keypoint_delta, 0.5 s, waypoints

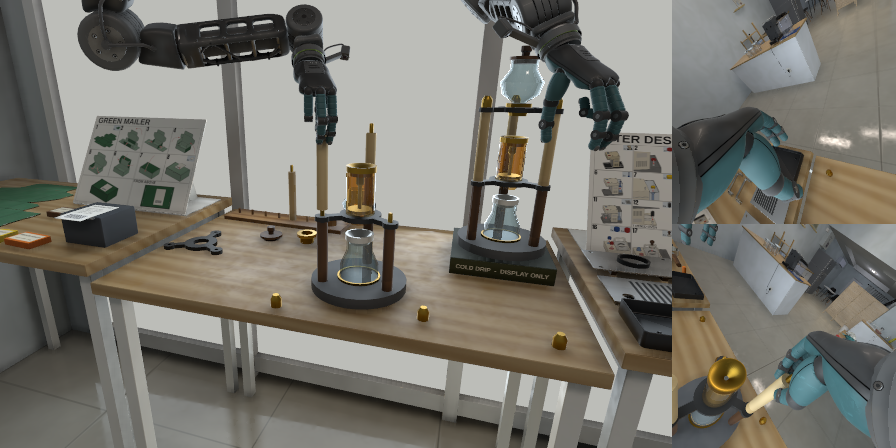R -23 89 781, 1 100 -6, 21 -6 -98, 13, tips 14 32 124, 24 59 125, 5 61 125, -10 43 56. L 361 72 646, -1 100 0, -45 0 89, 69, tips 15 -5 125, 24 -89 126, 6 -89 125, -10 -40 66. Base. Camera 1146, 0 32 95, 100 -1 0

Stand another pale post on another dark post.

R498506499505499487499501513t503519494i498489496m500490496r500500500 L500500500497500503502500496t500500500i500500500m500499500r500500500 B500500500
